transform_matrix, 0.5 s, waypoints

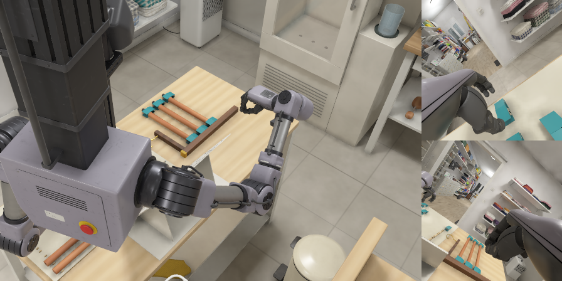R 602 -249 1143, 17 47 -87, 30 81 50, 0, tips 14 40 124, 21 50 125, 5 50 124, -12 41 60, -27 39 55. L 312 386 868, 1 6 -100, -33 -94 -6, 59, tips 15 -10 125, 24 -83 125, 5 -84 125, -11 -40 66, -27 -38 59. Base. Camera -572 -464 2231, 66 18 -73, 32 -95 5
right matrix: -0.938 0.298 0.175 0.602 0.346 0.814 0.467 -0.249 -0.003 0.499 -0.867 1.143; gripper: 0.000; thumb: 0.014 0.040 0.124; index: 0.021 0.050 0.125; middle: 0.005 0.050 0.124; ring: -0.012 0.041 0.060; little: -0.027 0.039 0.055
left matrix: 0.943 -0.333 0.014 0.312 -0.333 -0.941 0.057 0.386 -0.006 -0.058 -0.998 0.868; gripper: 0.059; thumb: 0.015 -0.010 0.125; index: 0.024 -0.083 0.125; middle: 0.005 -0.084 0.125; ring: -0.011 -0.040 0.066; little: -0.027 -0.038 0.059
base: 0.000 0.000 0.000

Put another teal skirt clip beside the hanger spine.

right matrix: -0.938 0.298 0.175 0.601 0.346 0.814 0.467 -0.248 -0.003 0.499 -0.867 1.143; thumb: 0.016 0.044 0.123; index: 0.021 0.049 0.124; middle: 0.005 0.050 0.125; ring: -0.011 0.041 0.059; little: -0.027 0.039 0.054
left matrix: 0.943 -0.333 0.014 0.313 -0.334 -0.941 0.057 0.389 -0.006 -0.059 -0.998 0.826; gripper: 0.058; thumb: 0.014 -0.010 0.125; index: 0.023 -0.083 0.125; middle: 0.005 -0.083 0.126; ring: -0.011 -0.040 0.067; little: -0.027 -0.037 0.059
